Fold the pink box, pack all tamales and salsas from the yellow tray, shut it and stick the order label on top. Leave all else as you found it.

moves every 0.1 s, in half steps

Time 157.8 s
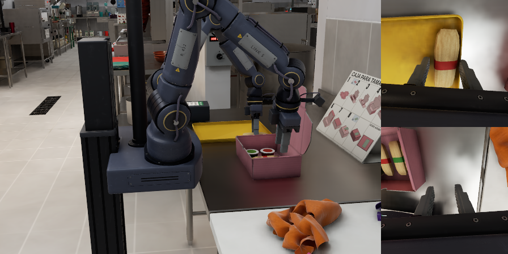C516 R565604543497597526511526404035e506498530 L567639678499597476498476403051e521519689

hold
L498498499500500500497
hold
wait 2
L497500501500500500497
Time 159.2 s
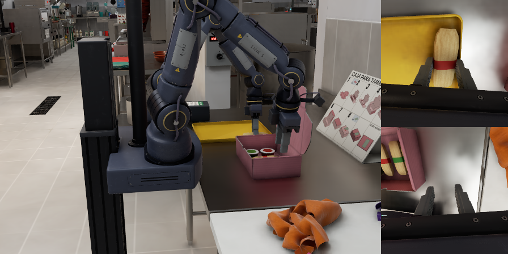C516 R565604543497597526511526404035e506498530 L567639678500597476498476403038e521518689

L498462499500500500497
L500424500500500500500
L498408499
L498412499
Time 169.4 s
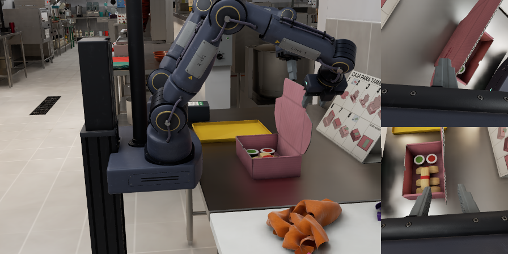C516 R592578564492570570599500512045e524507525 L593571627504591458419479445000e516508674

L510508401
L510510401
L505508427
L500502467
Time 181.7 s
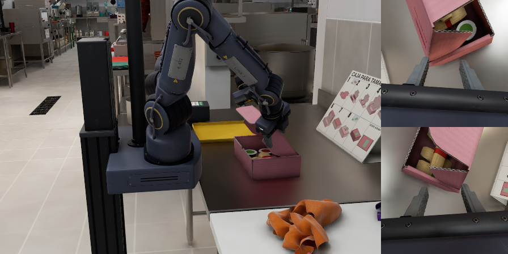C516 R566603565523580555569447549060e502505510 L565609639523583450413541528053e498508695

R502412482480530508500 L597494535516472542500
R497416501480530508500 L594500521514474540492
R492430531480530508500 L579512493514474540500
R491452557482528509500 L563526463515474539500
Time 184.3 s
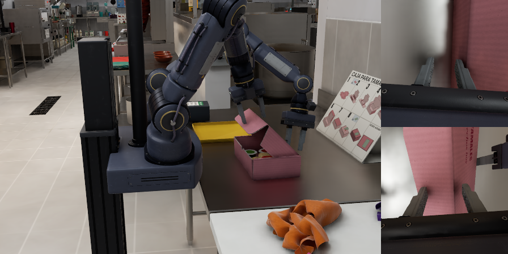C516 R554599601526597504595474514060e523504533 L591630608483594471402480493036e543531657

R496540499
R502534501
R509526501
R509522501
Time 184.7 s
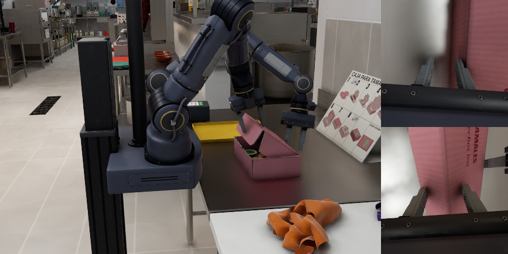C516 R554608601525597504596474514060e528506536 L591630608483594471402480493036e543531657

R509520501
R504520501
R502518501
R497518501
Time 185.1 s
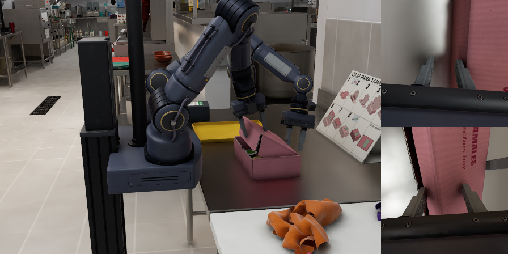C516 R556612601526596504595474514061e531508537 L591630608483594471402480493036e543531657

R496518499
R496518499
R497518501
R498520499
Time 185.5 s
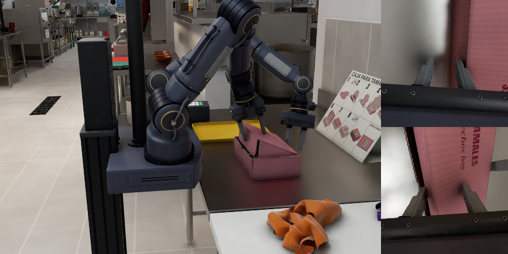C516 R555616601526596504595473514060e533509539 L591630608483594471402480493036e543531657

R498522499
R497524501
R494522498
R481508497
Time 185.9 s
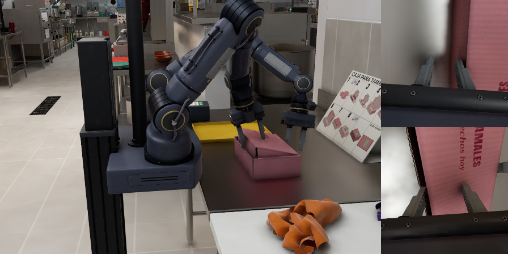C516 R554619601526596504595473514060e535510541 L591630609483594471402480493036e543531657

R467494495
R457484493
R458484494
R471502497
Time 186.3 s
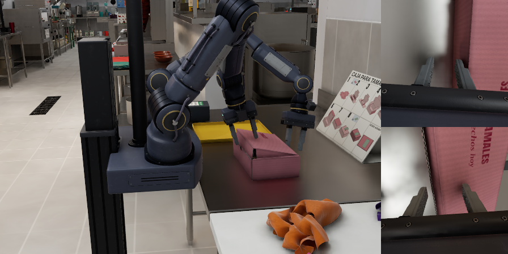C516 R546618600526596504595473514060e531507541 L591630608483594471402480493036e543531657

R487522498
R494530498
R496528499
R496526499e524518514
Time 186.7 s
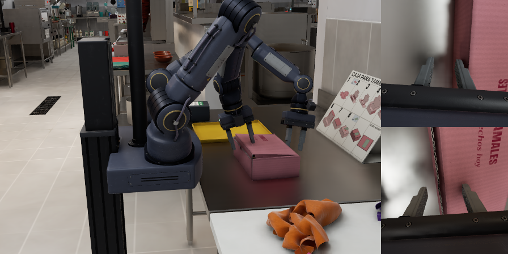C516 R545623599526596504595473514060e534509544 L591630608483594471402480493036e543531657

R496524499
hold
R497504501
hold
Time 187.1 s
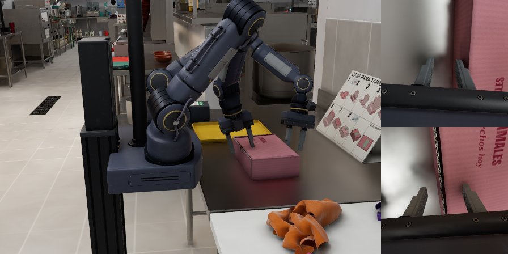C516 R545626599526596504595473514060e536511546 L591630608483594471402480493036e543531657

hold
R502462497497526508496 L505456503502500494500
R506428492497552515492 L508416513503498488500
R517430475498558518500 L489420538506498484500
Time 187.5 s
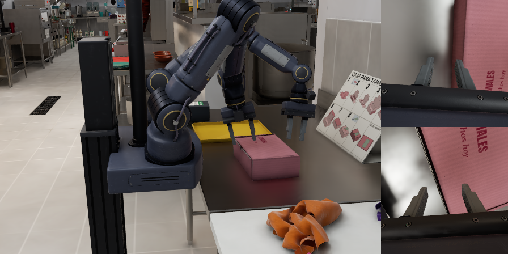C516 R546617598520598497598480491052e532508542 L592619610489595472401486492036e539525657

R533452454496560517489 L466450569508500484500
R548470438495562518500 L454472584507500486500
R555480428495560518496 L446484589504500486500
R557486425496558517500 L443490589504500486500
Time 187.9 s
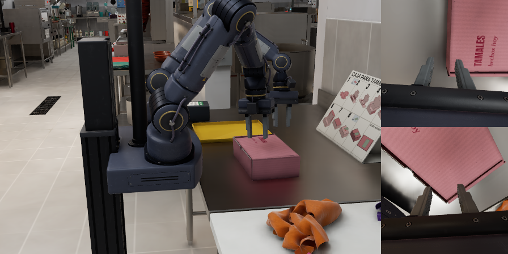C516 R555611586505599490588491454044e528507533 L583614626499597476400497492036e525512668

R558486423494560516495e506514466 L443490589506500487500
R557484425494558516500 L445490586506500487500
R557484425494558516496 L444492588506498487500
R556486427494558516500 L444492588505498489500
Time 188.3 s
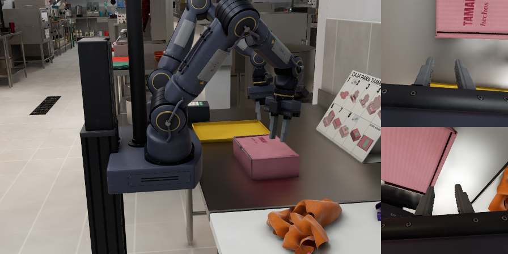C516 R569607567485598489555499416035e529510527 L570612648510597480401509491036e509504677

R556486427496560517496 L444492588505500489500
R556486427496558517500 L445490586506500487500
R552486429496554514500 L441490588506500487500
R532492456497534508500 L441490588506500487500
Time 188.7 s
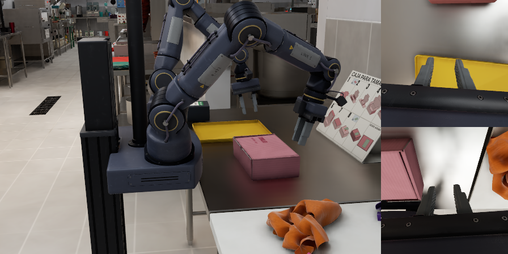C516 R580605553471595495520501402031e534515524 L560610665519597484402517491036e491500683

L443492589506500487500
L445492591506498487500
L444490588506498487500
L443490589506500487500
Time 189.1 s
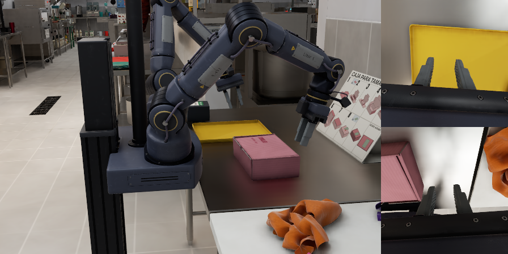C516 R581605552469595496515501401031e535516523 L546608687530595488405529491036e475498683

R498498499 L444492588506500487500
L446492589506500487500
L443490589506500487500
L443490589506500487500
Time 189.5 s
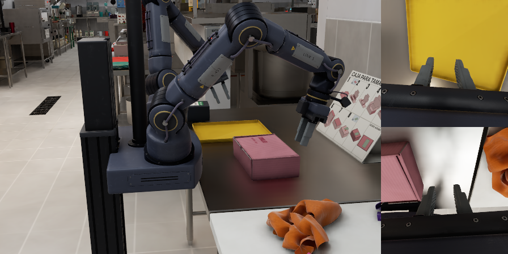C516 R581605552470595496515501401031e535516523 L534606707539592492408539492036e468497679

L448492583506500487500
L465494553
L481498526502500497500
L491498513
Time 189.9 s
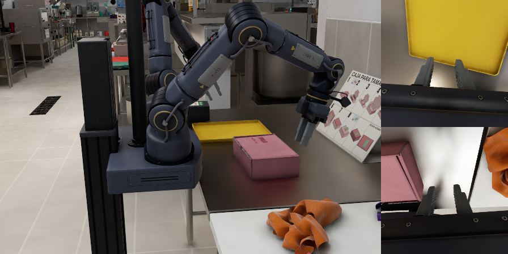C516 R581605552470595496515501401031e535516523 L528605718544589494410544493036e468496679

L492498512501500498500
L491498511
L491498511501500498500
L491498511e494502506
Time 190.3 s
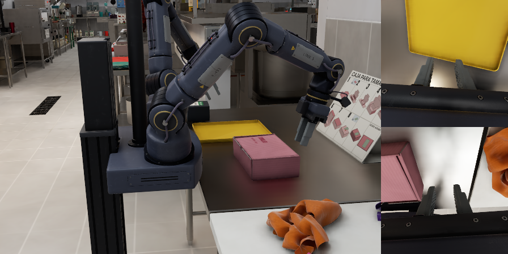C516 R581605552470595496515501401031e535516523 L526605720545589495411545493036e468496679

L489496512502500497500e486502507
L491494513e482504509
L486498517e478506514
L486500517499500497500e479508517
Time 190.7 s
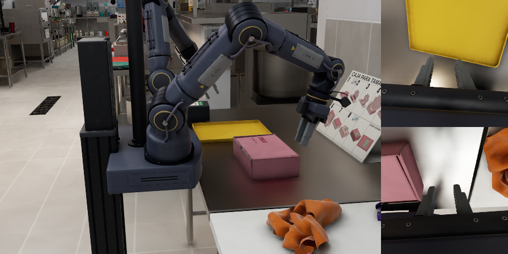C516 R581605552470595496515501401031e535516523 L525604723546588495411546493036e466497680

L486502517499500497500e481508518
L487502516e483508515
L488498514501500498500
L475494538504500493500e451518523
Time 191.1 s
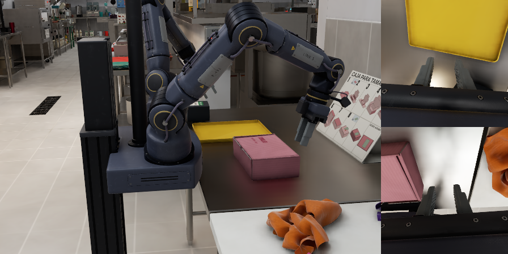C516 R581605552470595496515501401031e535516523 L523604727548588495412548494036e461499683

L456492569505500489500e409540543
L444492585504500486500e389558551
L441492588504498486500e390570547
L444492588506498487500e397578540
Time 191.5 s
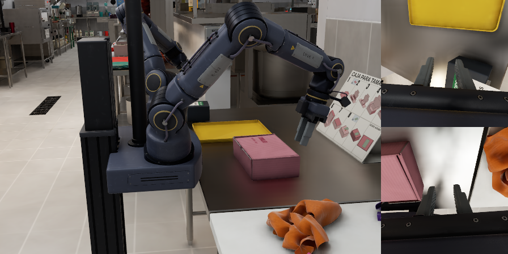C516 R581604552470595496515501401031e535516523 L511603745557582499418557495036e440510693

L445490586506500487500e409584536
L444490588506500487500e417592534
L445490586506498487500e430596530
R498500499 L462494557e456568519
